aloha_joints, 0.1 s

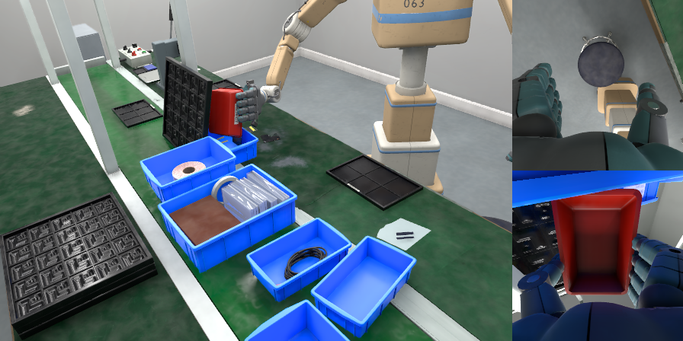R joints -29 44 76 -115 -49 87, 333 -734 998, 84 -51 20, 49 86 13, 109, tips 0 -71 180, 43 64 183, 14 64 183, -14 64 183, -43 64 183. L joints 50 13 54 15 -102 97, 654 241 958, 0 0 -100, 0 -100 0, 156, tips 0 97 180, 43 -93 183, 14 -93 183, -14 -93 183, -43 -93 183. Torso joints 644. Camera 1718 -424 1617, -83 -14 -54, -11 99 -9
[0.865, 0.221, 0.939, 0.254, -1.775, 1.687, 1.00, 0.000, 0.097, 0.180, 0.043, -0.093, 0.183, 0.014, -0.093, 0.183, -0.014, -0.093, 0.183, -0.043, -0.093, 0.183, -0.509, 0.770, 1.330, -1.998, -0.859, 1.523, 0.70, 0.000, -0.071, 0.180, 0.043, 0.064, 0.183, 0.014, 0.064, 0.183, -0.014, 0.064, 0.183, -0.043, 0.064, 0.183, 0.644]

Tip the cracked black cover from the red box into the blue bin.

[0.864, 0.221, 0.939, 0.253, -1.775, 1.687, 1.00, 0.000, 0.097, 0.180, 0.043, -0.093, 0.183, 0.014, -0.093, 0.183, -0.014, -0.093, 0.183, -0.043, -0.093, 0.183, -0.431, 0.677, 1.260, -1.962, -0.971, 1.467, 0.61, 0.000, -0.055, 0.181, 0.043, 0.057, 0.183, 0.014, 0.057, 0.183, -0.014, 0.057, 0.183, -0.043, 0.057, 0.183, 0.644]
